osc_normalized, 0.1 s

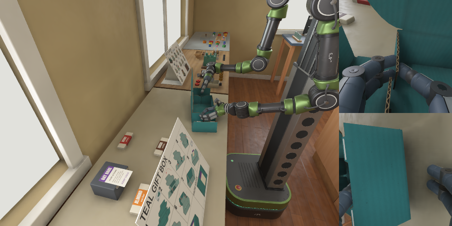R 461 -195 904, 34 58 -74, 1 -79 -62, 89, tips 0 -54 146, 12 53 147, -12 53 147. L 473 102 903, 91 6 -40, 8 -100 1, 0, tips 0 8 144, 12 -5 146, -12 -6 146. Base. Camera 558 1026 1554, 10 -82 -57, -99 -10 -3

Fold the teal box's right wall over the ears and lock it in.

[-0.002, 0.005, -0.002, 0.000, 0.000, 0.000, -0.42, 0.000, 0.000, 0.000, 0.000, 0.000, 0.000, 0.000, 0.000, 0.000, 0.000, 0.000, 0.000, 0.000, 0.000, 0.000, 1.00, 0.000, 0.000, 0.000, 0.000, 0.000, 0.000, 0.000, 0.000, 0.000, 0.000, 0.000, 0.000]
